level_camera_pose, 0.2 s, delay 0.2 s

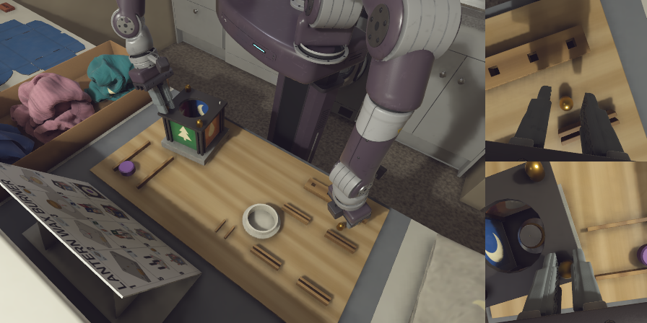R -180 551 633, 28 94 -20, -58 0 -81, 17. L 301 656 366, 31 94 15, 41 1 -91, 34. Base. Camera 720, 4 78 63, 100 -6 0
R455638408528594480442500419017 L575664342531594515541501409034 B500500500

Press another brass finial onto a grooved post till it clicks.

R455638408528594480442500419007
